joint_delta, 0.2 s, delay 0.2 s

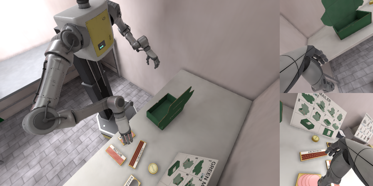R joints 26 72 -79 128 10 -86 132, 436 -400 941, 0 -1 -100, 63 -77 1, 83, tips 11 1 134, 25 100 135, 7 100 135, -11 101 131. L joints -17 48 -31 139 7 -63 37, 371 275 961, 0 0 -100, -97 26 0, 69, tips 12 -8 134, 25 -93 135, 7 -94 136, -11 -94 131. Torso joints 920. Base. Camera 655 -650 1723, -27 58 -77, 93 37 -5

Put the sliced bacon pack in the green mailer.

R474501547492581430606500t500500500i500501500m500501500r500500500 L500500500499500501500501t500501500i500501500m500500500r500500500 B500500500
